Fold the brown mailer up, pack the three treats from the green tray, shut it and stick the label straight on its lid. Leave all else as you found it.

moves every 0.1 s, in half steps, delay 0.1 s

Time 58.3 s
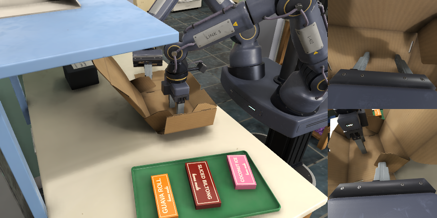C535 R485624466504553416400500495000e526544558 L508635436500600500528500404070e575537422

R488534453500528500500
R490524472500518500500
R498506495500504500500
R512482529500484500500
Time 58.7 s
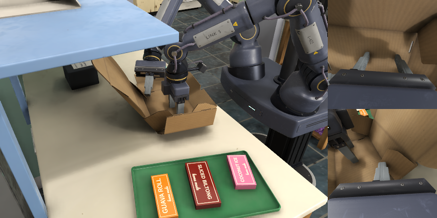C535 R483630456489553416401500513000e521548556 L508635436500600500528500404070e575537422

R519464558500468500500
R514460577500462500500
R507466590500462500500
R517472606506464501500
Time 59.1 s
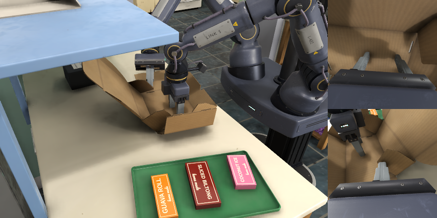C535 R486625466503553415400500496000e526544558 L508635436500600500528500404070e575537422

R536476616512468502500
R562486609517476502500
R582502597519486503500
R599516583520496504500
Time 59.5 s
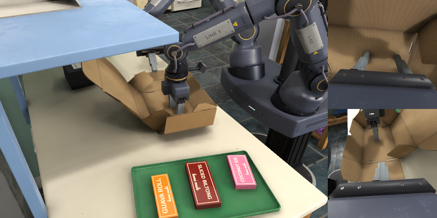C535 R492620487520559422403500475000e534538564 L508635436500600500528500404070e575537422

R605526566520506504500
R607540542517514502500
R598548515509516500500
R565540475482500495500
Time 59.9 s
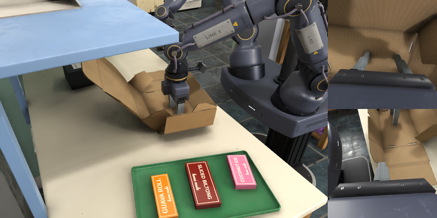C535 R512626501516569429402500478000e551529567 L508635436500600500528500404070e575537422

R530524448460482490500e414558527
R484506453463480492500e412560522
R455488479
R447476486
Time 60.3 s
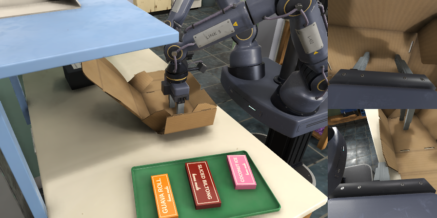C535 R519632494523554419404500473000e541536571 L508635436500600500528500404070e575537422

R450472478500500500500
R457472466
R464474456
R476480447
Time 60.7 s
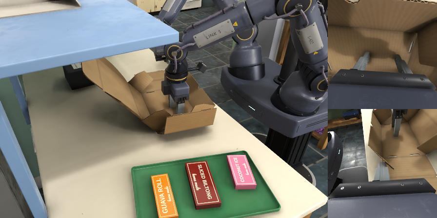C535 R509627490524553419404500472000e538537568 L508635436500600500528500404070e575537422

R484486440
R499494438
R507502438
R522512441
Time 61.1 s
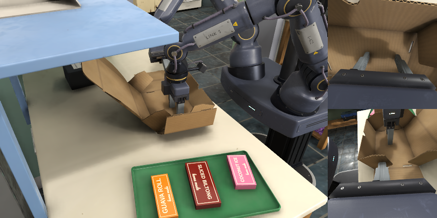C535 R505624479524553419404500472000e534538563 L508635436500600500528500404070e575537422

R531520446
R538526457
R540528467
R527520483
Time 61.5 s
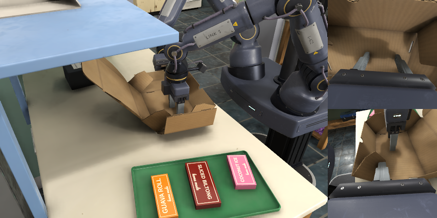C535 R510628468524553419404500472000e530541559 L508635436500600500528500404070e575537422

R509506496
R477486517
R453472538
R447468558
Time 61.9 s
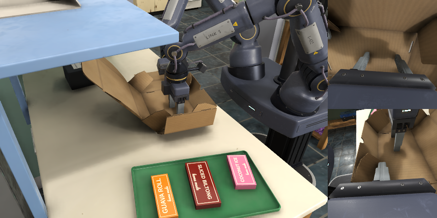C535 R512629467524553419404500472000e529542559 L508635436500600500528500404070e575537422

R454470566501496503540
R471476559509482521540
R484480548520466540540
R492482541527456552540
